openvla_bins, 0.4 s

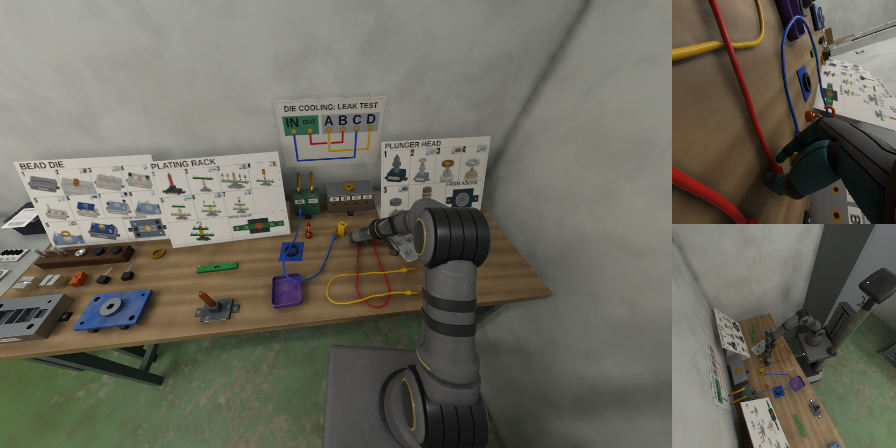R 81 63 820, 0 28 96, -100 0 0, 8, tips 13 24 104, 13 54 105, 6 36 62. Base. Head 3 47. Camera 661, 0 -68 -74

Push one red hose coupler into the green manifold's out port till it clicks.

128 128 128 128 128 128 0 128 132 128 128 123 128 128 128 128 128 128 128 128 128
